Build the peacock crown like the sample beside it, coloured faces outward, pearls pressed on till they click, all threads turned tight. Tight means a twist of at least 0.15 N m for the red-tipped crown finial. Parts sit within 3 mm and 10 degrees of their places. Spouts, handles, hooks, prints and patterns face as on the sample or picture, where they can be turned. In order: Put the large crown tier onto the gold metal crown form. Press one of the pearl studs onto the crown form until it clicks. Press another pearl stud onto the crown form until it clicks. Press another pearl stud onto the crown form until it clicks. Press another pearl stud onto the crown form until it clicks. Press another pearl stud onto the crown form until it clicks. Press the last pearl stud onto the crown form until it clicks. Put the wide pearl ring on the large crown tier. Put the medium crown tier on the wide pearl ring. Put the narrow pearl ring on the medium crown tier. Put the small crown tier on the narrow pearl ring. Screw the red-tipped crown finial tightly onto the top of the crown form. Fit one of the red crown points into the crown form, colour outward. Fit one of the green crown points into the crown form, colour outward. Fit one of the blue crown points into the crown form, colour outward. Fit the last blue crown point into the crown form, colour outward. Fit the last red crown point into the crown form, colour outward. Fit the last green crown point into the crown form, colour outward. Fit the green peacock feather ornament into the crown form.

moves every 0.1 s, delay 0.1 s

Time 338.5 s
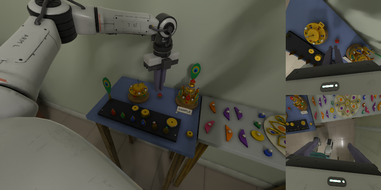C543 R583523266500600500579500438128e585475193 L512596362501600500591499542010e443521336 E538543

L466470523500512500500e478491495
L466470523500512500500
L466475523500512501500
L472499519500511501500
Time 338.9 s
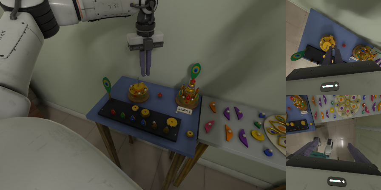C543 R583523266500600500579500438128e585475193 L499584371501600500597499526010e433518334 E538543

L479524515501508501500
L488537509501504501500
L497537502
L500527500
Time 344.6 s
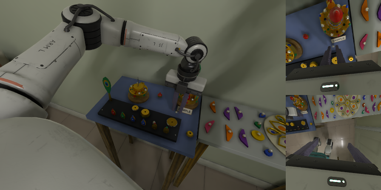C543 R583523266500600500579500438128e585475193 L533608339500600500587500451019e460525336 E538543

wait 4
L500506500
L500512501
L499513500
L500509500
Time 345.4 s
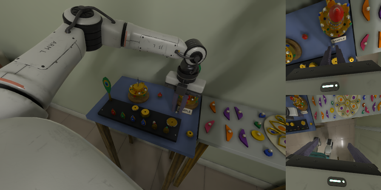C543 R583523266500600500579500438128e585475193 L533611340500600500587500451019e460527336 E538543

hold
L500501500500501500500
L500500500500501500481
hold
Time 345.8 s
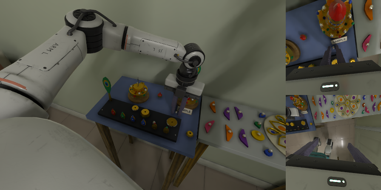C543 R583523266500600500579500438128e585475193 L533613339500600500587500451019e460528336 E538543

hold
hold
hold
hold
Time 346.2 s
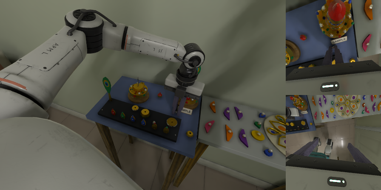C543 R583523266500600500579500438128e585475193 L533613339500600500587500451010e460528336 E538543

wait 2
L500492500
L500482500
L497469501
L490461504499501500500e487480498
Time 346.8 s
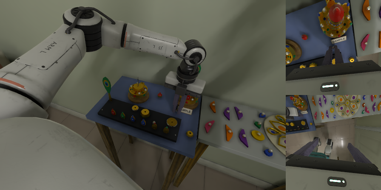C543 R583523266500600500579500438128e585475193 L533611339500600500587500450010e460526336 E538543

L476469511499504500500
L462483517500506500500
L454492520500506500500
L453495521500507501500
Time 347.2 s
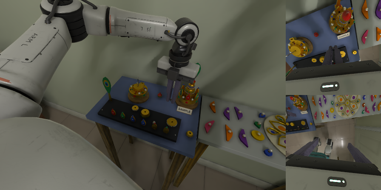C543 R583523266500600500579500438128e585475193 L523597344501600500584499446010e448521336 E538543

L453496521500507501500
L454496521500507501500e461503494
L453496521500507501500e463503492
L454498520500507501500e465506491
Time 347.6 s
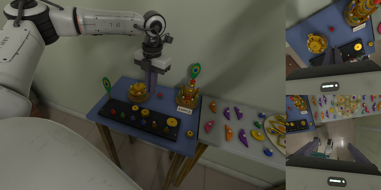C543 R583523266500600500579500438128e585475193 L502594353501600500578499437010e429522335 E538543

L460504517500506501500e470508491
L469509514500504501500
L483511508
L494512503500501500500
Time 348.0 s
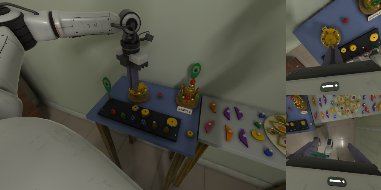C543 R583523266500600500579500438128e585475193 L485596361500600499572499431010e416526331 E538543

L499508500
hold
hold
hold
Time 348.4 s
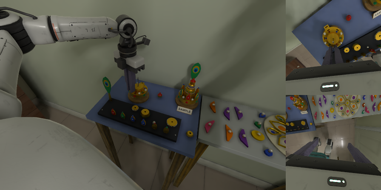C543 R583523266500600500579500438128e585475193 L483599362500600499571499430010e415527330 E538543

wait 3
L500503501
L500506501
L500509500
L500511500501500500500
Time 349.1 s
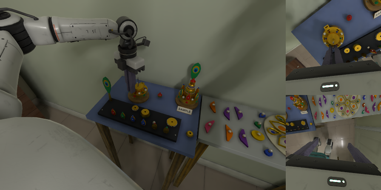C543 R583523266500600500579500438128e585475193 L483600362500600499571499430010e415527331 E538543

L500512500
L500515500
hold
L499516500
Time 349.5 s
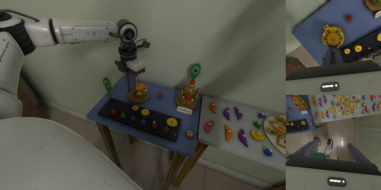C543 R583523266500600500579500438128e585475194 L483602362500600501571501430010e415528331 E538543

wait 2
L500507500
L500500500
L500499500
hold
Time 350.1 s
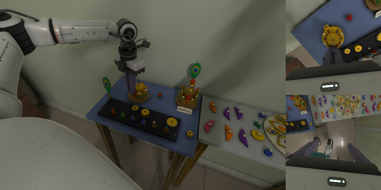C543 R583523266500600500579500438128e585475193 L483601362500600500571500430010e415528331 E538543

L500499500500500500500
hold
L500499500500500500510
L500499500500500500506
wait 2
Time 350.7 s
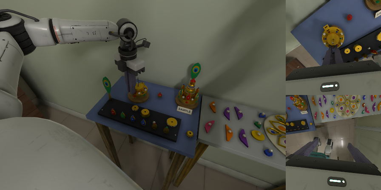C543 R583523266500600500579500438128e584475193 L483601362500600500571500430010e415528331 E538543

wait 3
L500500500
hold
hold
L500494500
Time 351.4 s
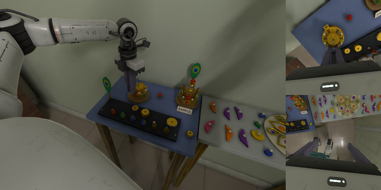C543 R583523266500600500579500438128e585475193 L483601362500600500571500430016e415528331 E538543

L501487498500500500503
L508486489500499500500
L515490478500497500500e508492502
L521497470500497500500e510492503
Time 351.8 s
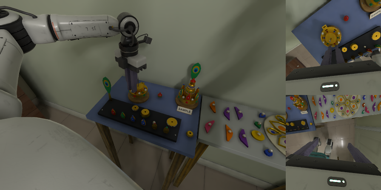C543 R583523266500600500579500438128e585475193 L485596358500600500572500431016e415527331 E538543

L524504464500497500500e515496505
L526508462500496500500e518497506
L526509462499496500500e520495506
L526508462499496500500
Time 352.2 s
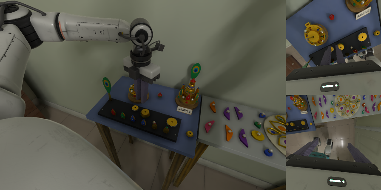C543 R583523266500600500579500438128e585475193 L495598345500600501575501434019e421524333 E538543

L525508463499496500500
L521508468500497499500
L517508474500498499500
L510509485
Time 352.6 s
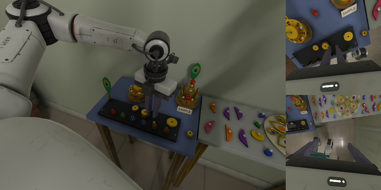C543 R583523266500600500579500438128e585475193 L506602327500600501579501439019e432523335 E538543

L504509494499499500500
L501506499
hold
hold
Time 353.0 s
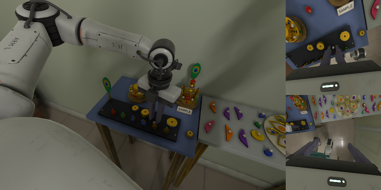C543 R583523266500600500579500438128e585475193 L508605325500600500580500440019e436524336 E538543

hold
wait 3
L500507500
L499513500
L499512500
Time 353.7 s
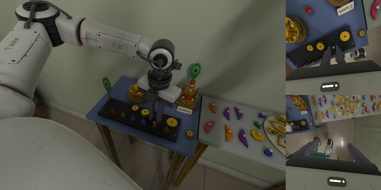C543 R583523266500600500579500438128e585475193 L508606325500600500580500440019e436524336 E538543

L500508500e501499500
L500505500
hold
hold
